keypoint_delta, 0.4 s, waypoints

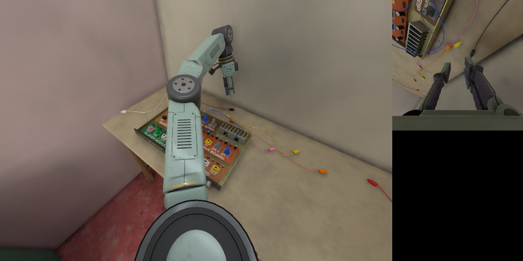R 175 408 621, 28 94 -21, -2 23 97, 30. Base. Camera 547, 0 75 67, 100 0 0

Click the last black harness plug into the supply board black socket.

R521571524514499506509498506 B500500500
